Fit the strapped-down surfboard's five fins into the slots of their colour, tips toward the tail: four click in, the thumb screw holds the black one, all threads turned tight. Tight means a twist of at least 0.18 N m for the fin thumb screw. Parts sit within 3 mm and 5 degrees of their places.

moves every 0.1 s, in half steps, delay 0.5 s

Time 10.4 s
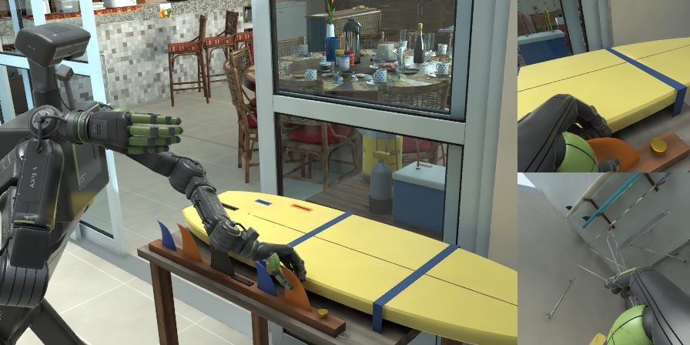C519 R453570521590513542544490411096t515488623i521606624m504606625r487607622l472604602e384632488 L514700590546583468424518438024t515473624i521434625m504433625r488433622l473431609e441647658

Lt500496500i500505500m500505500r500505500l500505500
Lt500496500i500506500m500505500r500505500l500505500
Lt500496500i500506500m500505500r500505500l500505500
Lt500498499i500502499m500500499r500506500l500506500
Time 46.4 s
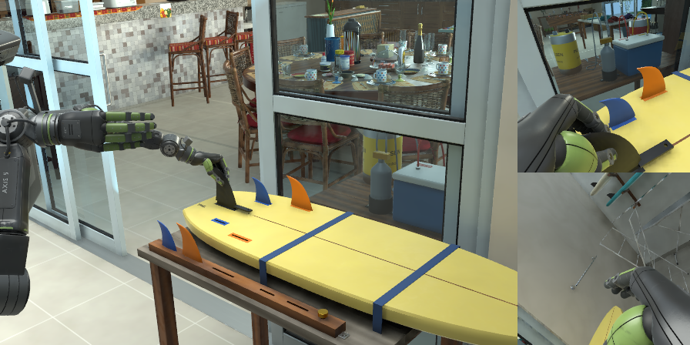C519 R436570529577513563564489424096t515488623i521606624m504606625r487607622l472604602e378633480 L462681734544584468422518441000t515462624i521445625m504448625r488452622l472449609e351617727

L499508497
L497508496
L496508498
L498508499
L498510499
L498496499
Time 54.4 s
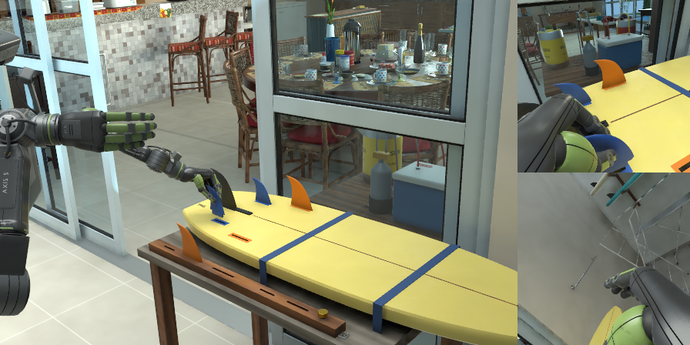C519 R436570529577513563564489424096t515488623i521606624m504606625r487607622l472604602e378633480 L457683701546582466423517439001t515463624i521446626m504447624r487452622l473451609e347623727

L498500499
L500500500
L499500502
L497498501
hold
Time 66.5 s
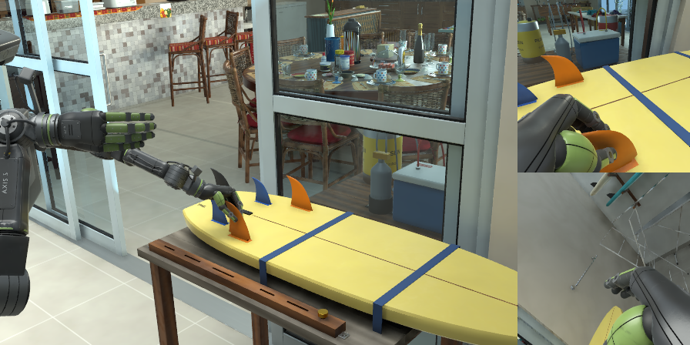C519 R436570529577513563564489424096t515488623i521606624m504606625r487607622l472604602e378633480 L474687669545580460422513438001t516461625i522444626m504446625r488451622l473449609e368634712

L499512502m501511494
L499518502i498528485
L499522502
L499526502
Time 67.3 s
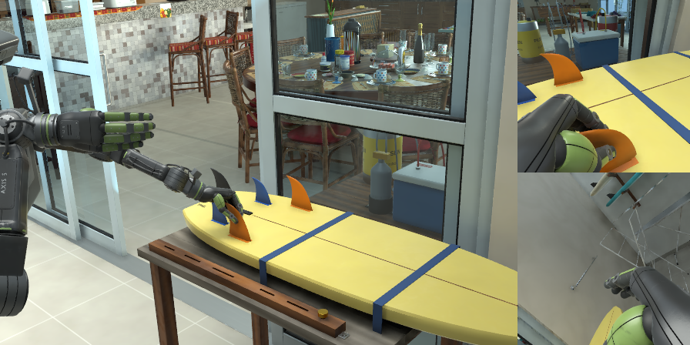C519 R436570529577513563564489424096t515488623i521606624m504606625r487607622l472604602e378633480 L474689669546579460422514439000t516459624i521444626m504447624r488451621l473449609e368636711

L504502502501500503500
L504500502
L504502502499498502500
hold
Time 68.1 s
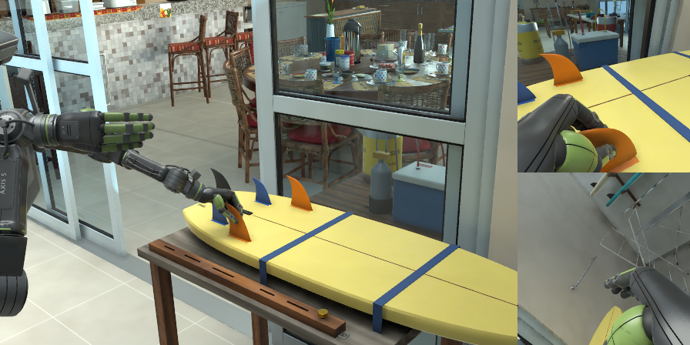C519 R436570529577513563564490424096t515488623i521606624m504606625r487607622l472604602e378633480 L474690669546580460422515439000t517459623i520444626m504447624r487451621l473449609e368637711

L502490501
hold
hold
Lt504466481i499521490m501509495r501505498
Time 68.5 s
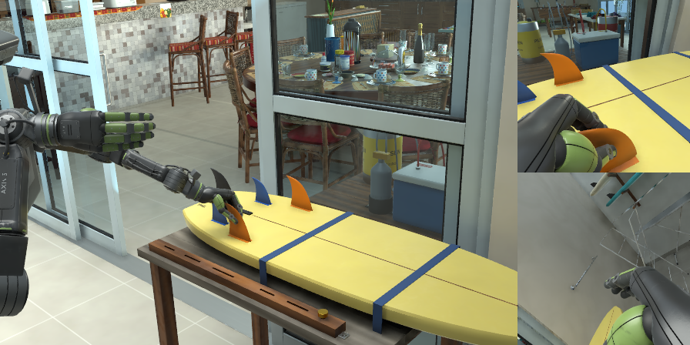C519 R436570529577513563564489424096t515488623i521606624m504606625r487607622l472604602e378633480 L474690669546579460422514439000t517458623i520444626m504447624r487451622l473449609e368637711

L502488501t501487495i500507497m500503498r500502499
L502486501t500501500i499499500m500499500r500499500l500499500
L500484500t500503500i499497500m499497500r500497500l500496500
L502478496t500504500i499495500m500495500r500495500l500494500
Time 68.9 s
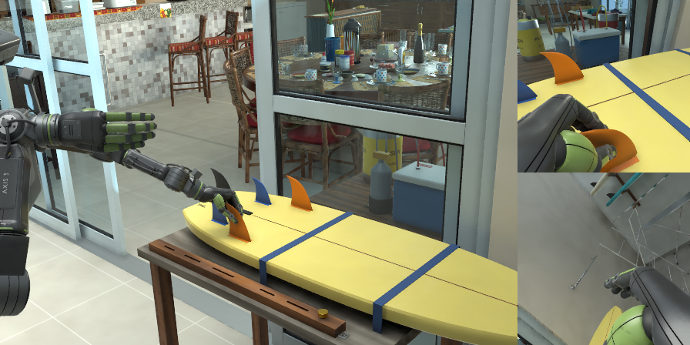C519 R436570529577513563564490424096t515488623i521606624m504606625r487607622l472604602e378633480 L474689669545580461422513438000t517458623i520444626m504447625r487451622l473449609e368636711

L503474495t500511499i500488499m500487500r500482501l499485500
L507460490t499512500i500491500m500489501r500484500l500486500
L511446488t499509500i501495500r500489499e515474501
L514436487l500495500e517468502
L513436488t499500501e518470500
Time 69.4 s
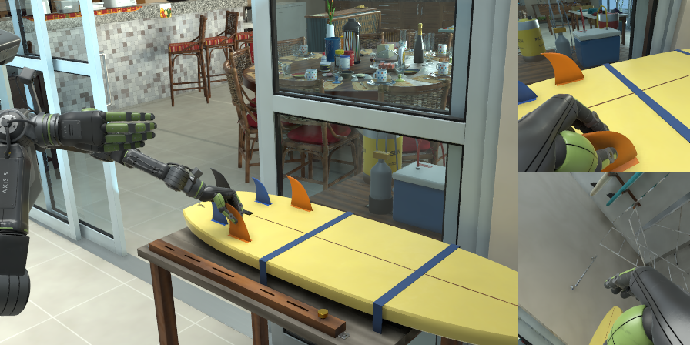C519 R436570529577513563564489424096t515488623i521606624m504606625r487607622l472604602e378633480 L474688669545580461423513438003t516462624i520443626m504446625r487449622l473448609e368636711

L508448488e514478498
L505462494e510484498
L502478496
L500492500
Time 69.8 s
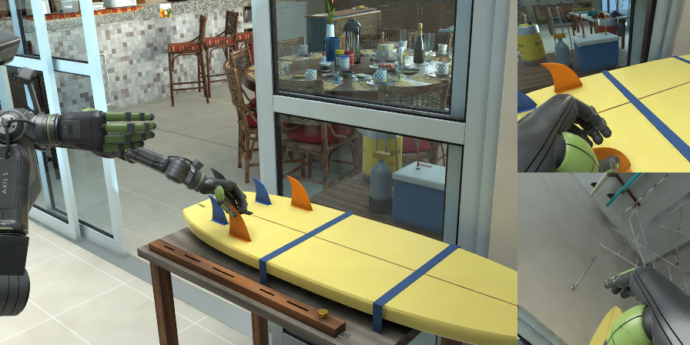C519 R436570529577513563564489424096t515488623i521606624m504606625r487607622l472604602e378633480 L476680667545580461423513438025t516473624i520433625m504434625r487433622l473433609e370632711

hold
hold
hold
B503496501
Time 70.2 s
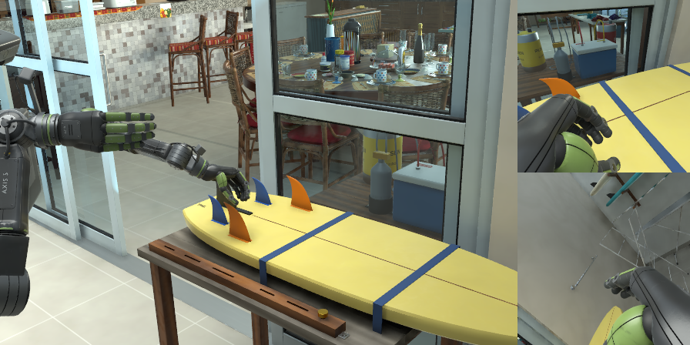C519 R436570529577513563564490424096t515488623i521606624m504606625r487607622l472604602e378633480 L479669665545580461423513438025t515473625i521433625m504433626r487433621l472431609e373627711

B510489502
B518480503
B524473503
B530466504
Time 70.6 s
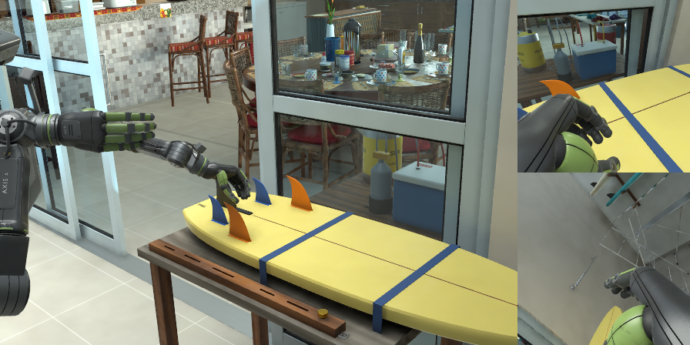C519 R436570529577513563564490424096t515488623i521606624m504606625r487607622l472604602e378633480 L479669665545580461423513438025t515473625i521433625m504433626r487433621l472431609e373627711

B536460506
B540455507
B542452507
B544450507
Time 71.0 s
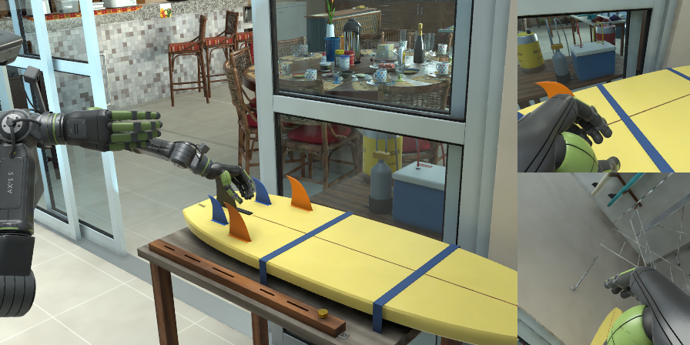C519 R441569526577513563564489424096t515488623i521606624m504606625r487607622l472604602e382633477 L483668662545580461423513437025t515473625i521433625m504433626r487433621l472431609e377627708

B546449507
B546449507
B544451507
B541454507
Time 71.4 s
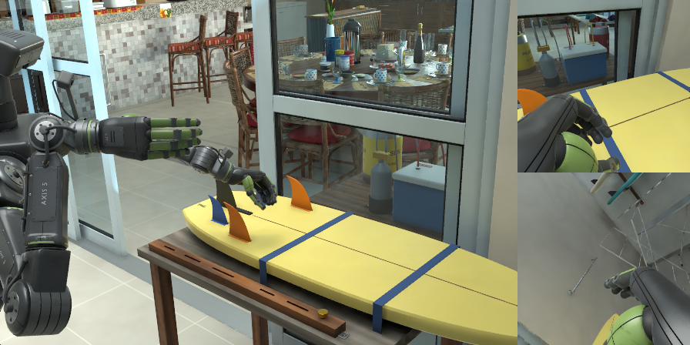C519 R462570512575513564566489425096t515488623i521606624m504606625r487607622l472604602e401633464 L501669649546580462424513436025t515473625i521433625m504433626r487433621l472431609e392627694

B537458506
B532463505
B527470504
B521477503
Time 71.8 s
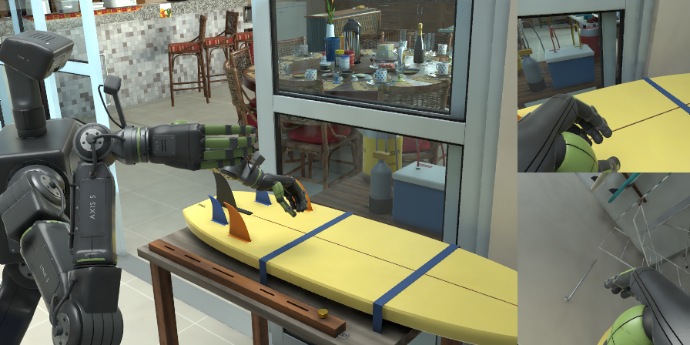C519 R486570496574513566567490427096t515488623i521606624m504606625r487607622l472604602e426633446 L523669634546580463425513435025t515473625i521433625m504433626r487433621l472431609e413627677

B514484502
B506492501
hold
hold
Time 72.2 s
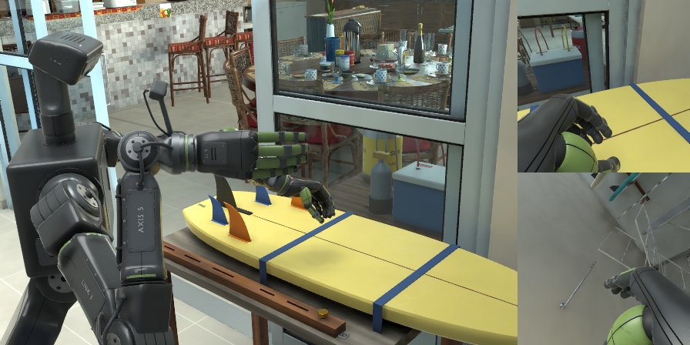C519 R506570483573513567569490428096t515488623i521606624m504606625r487607622l472604602e448632433 L540669622547580464427513433025t515473625i521433625m504433626r487433621l472431609e430627663

hold
hold
hold
hold
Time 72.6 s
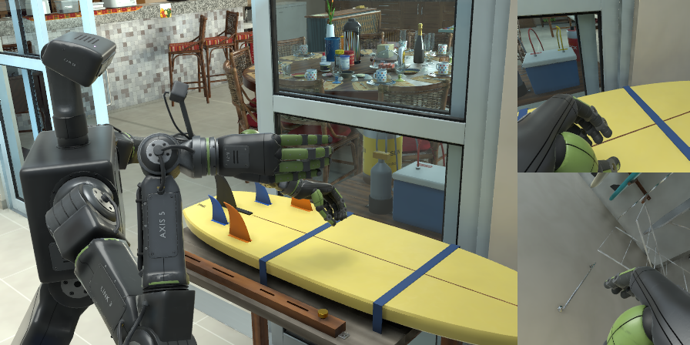C519 R513571479572513568569490428096t515488623i521606624m504606625r487607622l472604602e457632427 L546669618547580464427513433025t515473625i521433625m504433626r487433621l472431609e436627658

hold
hold
hold
hold
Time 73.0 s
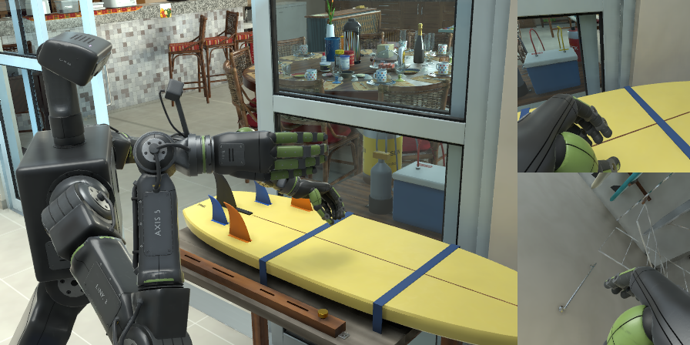C519 R511570480572513568569489428096t515488623i521606624m504606625r487607622l472604602e456633427 L545669619547580464427513433025t515473625i521433625m504433626r487433621l472431609e437627658

Lt500502500i500497501m500499500
Lt500512501i501486502m500491501r501507497l501502499
Lt500526501i502474502m501478502r502522482l504517492
Lt500534499i502471500m502467501r503528460l506527477
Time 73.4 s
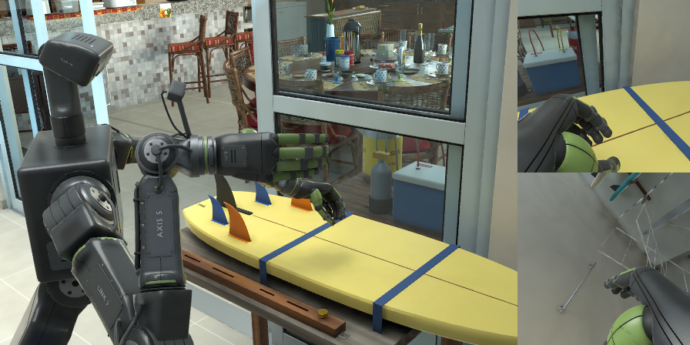C519 R512570480572513568569490428096t515488623i521606624m504606625r487607622l472604602e456633427 L545669619547580464427513433025t515473625i521433625m504433626r487433621l472431609e437627658

Lt500528497i502475497m502469499r502518456l506526460
Li501485496r501505465l503514462
Lm501492498r500500485l500502476
Li500497499r500500493l500500492
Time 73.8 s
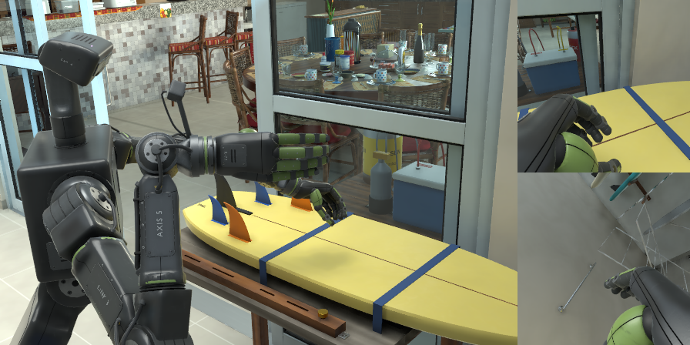C519 R512570480572513568569490428096t515488623i521606624m504606625r487607622l472604602e456633427 L545669619547580464427513433037t515479626i522425627m504428626r488437619l473432609e437627658

Lr500499497l500500498
L496500494502498501500t500487501i500508500m500509500r500499497l500500497
L490508475505496503500t500484502i500512501m500512500
L484516456510492507500t500486501i500512500m500511500
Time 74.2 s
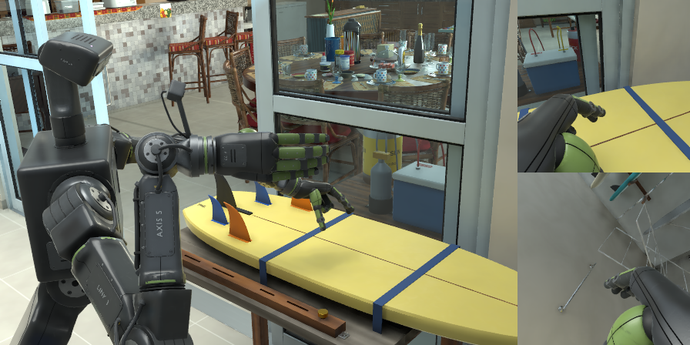C519 R512570480572513568569489428096t515488623i521606624m504606625r487607622l472604602e456633427 L545669619547580464427513433096t515511623i524397625m506395626r490460571l479462567e437627658

L481520445513490509500t500489500i500510500m500511500
L481524441514490507500t500490500i500510500m500512500
L480526438514488507500t500489500i500511500m500512500
L478526437515488510500t500489500i500511500m500512500e542516449
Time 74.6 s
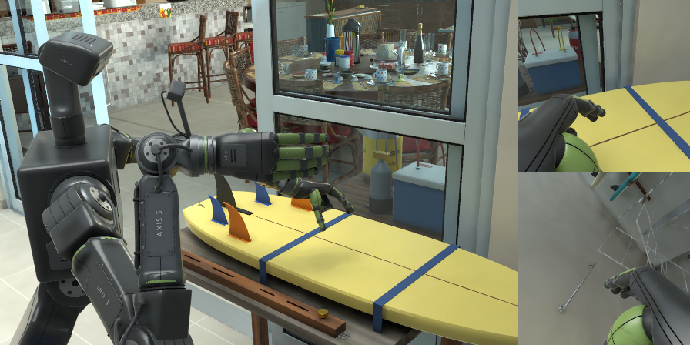C519 R512570480572513568569489428096t515488623i521606624m504606625r487607622l472604602e456633427 L545669618547581465428513432091t515505624i523401626m506398626r490459566l478461561e437627657

L478524437515488510500t500491500i500511500m500512500e543510446
L480524438515488510500t500499499i500502499m500502499l501500499e542512440
L480526438515488510500t501484496i499509498m500509497r500500498l501500498e540516435
L480528438515488510500t500500499i500501500m500501500r500500501l501500500e538516430
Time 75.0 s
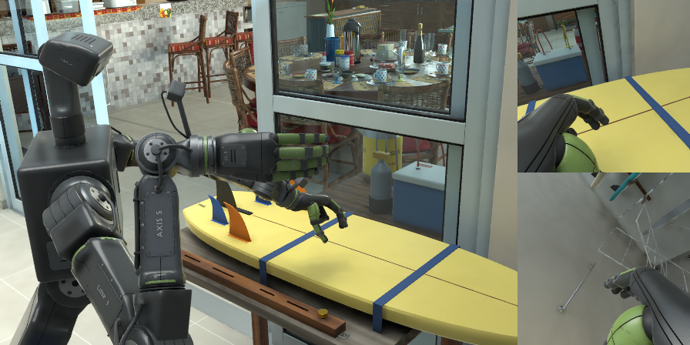C519 R512570480573513568569490428096t515488623i521606624m504606625r487607622l472604602e456633427 L541674606545586476432516429061t515490625i523415626m506413626r490460566l478461560e442631651

L481526441513488509500t501484497i500510499m500510498r500500499l500500499
L482530443512488513500t500505502i501499501m500500502r500500501l500500501
L484538449510486516500t501493499i500504499m500504499r500500499l500500499
L487546455506486519500t499508502i500496501m500497502r500500501l500500501
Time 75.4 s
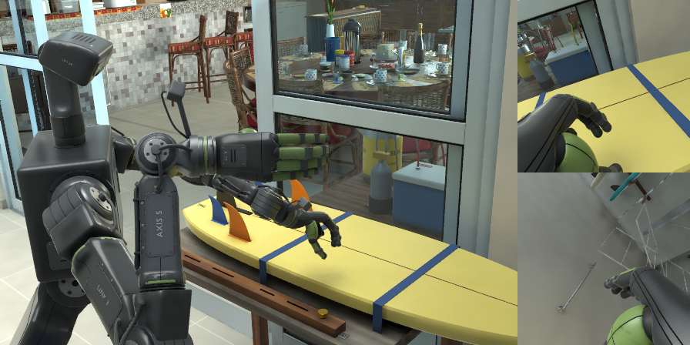C519 R512570480573513568569490428096t515488623i521606624m504606625r487607622l472604602e456633427 L537680593540591490437519425043t515482624i523425625m506424625r490460566l479461560e451634640

L491552466501484521500
L493556478496484525500m500497501
L497560489493484526500m500499500
L501558498490484524500
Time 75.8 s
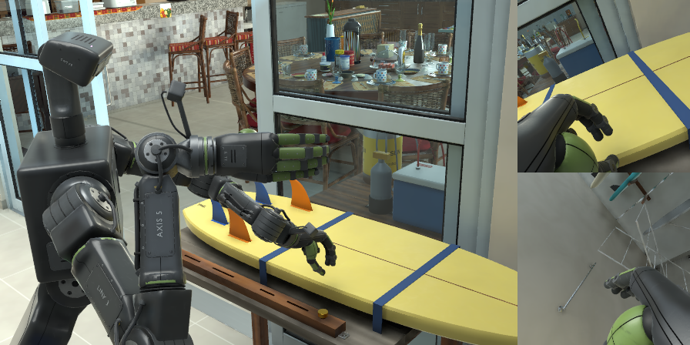C519 R512570480573513568569490428096t515488623i521606624m504606625r487607622l472604602e456632427 L533687581532595502442521421028t516473623i524431625m506430625r490460565l479461559e458638625

L502550501489486521500e505498455
L501536503492492516500e508490466
L499514502496496507500e507492481
hold
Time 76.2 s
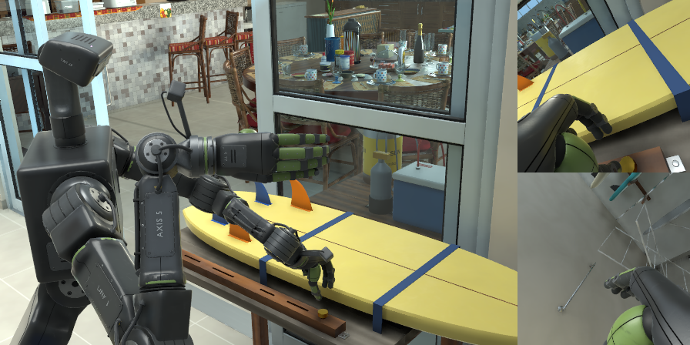C519 R512570480573513568569490428096t515488623i521606624m504606625r487607622l472604602e456632427 L531699574515599505449512415036t515478625i523428626m506428626r490460566l478461560e461642610

hold
hold
hold
L499506502t500495500i500504500m500504500
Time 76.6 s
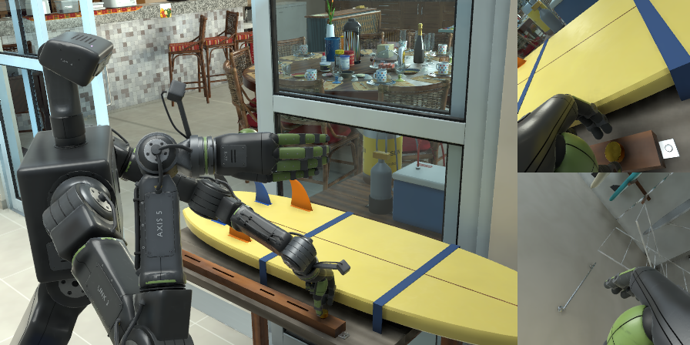C519 R512570480573513568569490428096t515488623i521606624m504606625r487607622l472604602e456632427 L531709574501600500456500410036t515479625i523428626m506428625r490460566l478461560e462642601

L499514502t500494500i500506500m500505500
L497516501t500494500m500505500
L497512501t500495500i500506500m500505500
L497506501t500500499i500506500m500505500
Lt500501500i500506500m500505500
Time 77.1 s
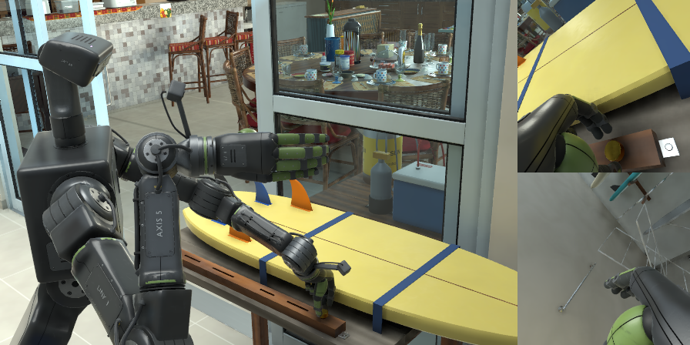C519 R512570480573513568569489428096t515488623i521606624m504606625r487607622l472604602e456632427 L531709574500600500456500410036t515479625i523428626m506428625r490460566l478461560e462642600

Lt500499500i500502500m500501500
Lt501491499i500502499m500501499r500500499l500500499
Lt502485496i500503498m500503498r500500497l501500497
Lt502483495i499506498m500506497
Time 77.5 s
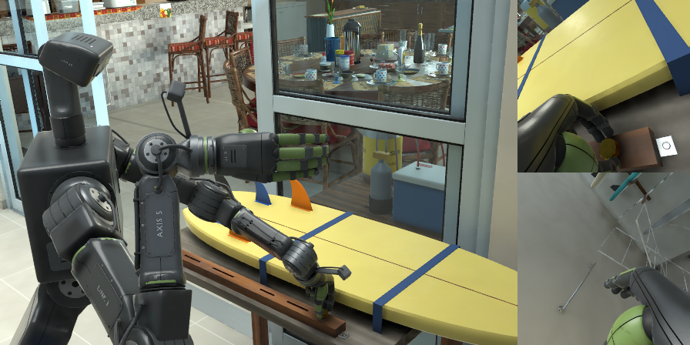C519 R512570480572513568569490428096t515488623i521606624m504606625r487607622l472604602e456632427 L531712574500600500456500410025t515473625i523434626m506433625r490460566l478461560e461643599

L496496503i499507498r500500497
L496482503501500498500t501486496i498508497m499508497r500500497l501500497
L496466503502502496500
L495456502505504489500r500500497
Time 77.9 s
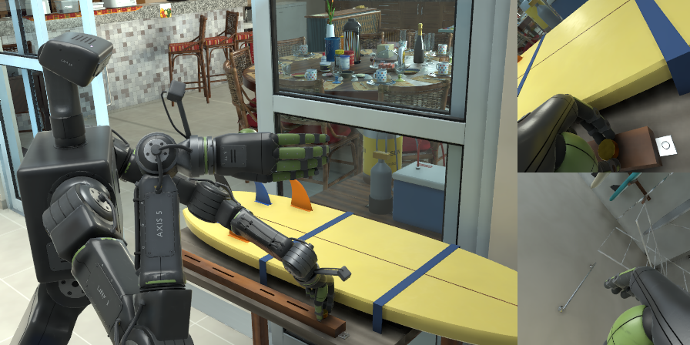C519 R512570480572513568569490428096t515488623i521606624m504606625r487607622l472604602e456632427 L531713574500600500456500410022t515474625i524438626m506436626r490460566l478461560e461643598

L493452501511504483500i499508498r500500497l500500498
L492444503516506477500
L492434507519508472500r500499497l500500498e503484533
L489434526519508472500e501480546
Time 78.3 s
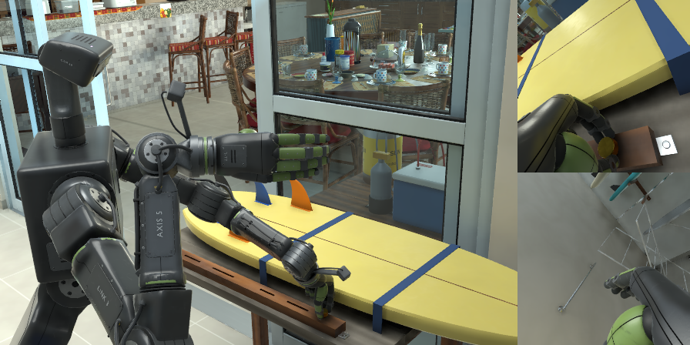C519 R512570480572513568569490428096t515488623i521606624m504606625r487607622l472604602e456632427 L531712574501600500456501410019t515471624i524437625m507436625r490460562l479461557e461643599

L488440545517506475500e497482555
L487456574514502482500r499499499l500499499e489486569
L485472596508498488500e482488579
L484484606505496494500e474486581
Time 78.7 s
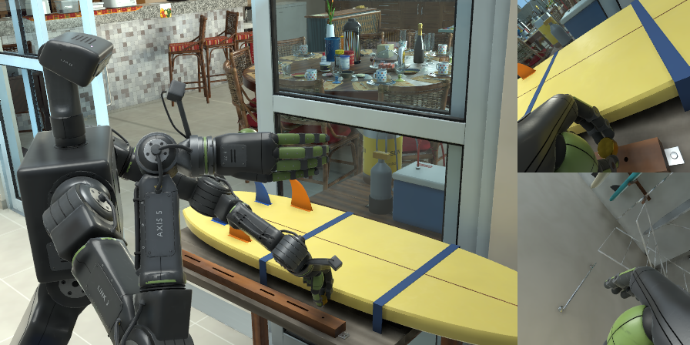C519 R512570480572513568569489428096t515488623i521606624m504606625r487607622l472604602e456632427 L530702574512599507453512412019t515471624i524437625m506436625r490460559l479461554e462642605

L485490609504494497500r500498499l500499499e469486578
L484494611503494499500e463488576
L484494611503494499500e462486570
L484494611503494499500e461480568
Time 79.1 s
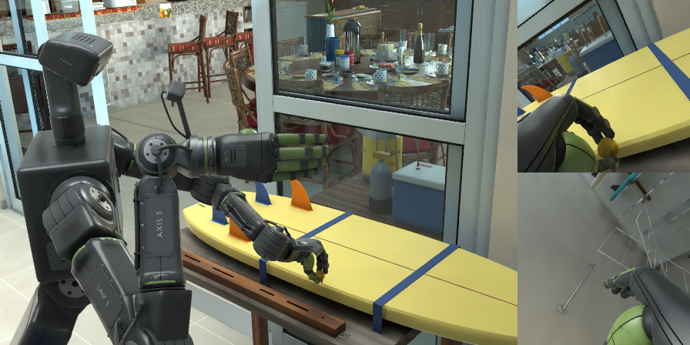C519 R512570480572513568569490428096t515488623i521606624m504606625r487607622l472604602e456632427 L529689584531593519454532417019t515471624i524438625m506436625r490459557l479460552e461638617

L485494609503494499500
L484494611502494501500
L484494611502494501500
L482496610503494499500e454478551
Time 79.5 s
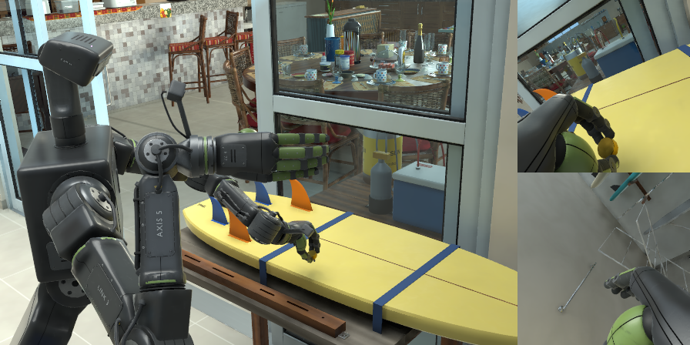C519 R512570480572513568569489428096t515488623i521606624m504606625r487607622l472604602e456633427 L526687607533592523458536417019t515471624i524438625m506436625r490457556l478459551e454635635

L478496608502494501500e457476545
L474496608499492502500e453476543
L469496608496492503500
L464498605495492504500
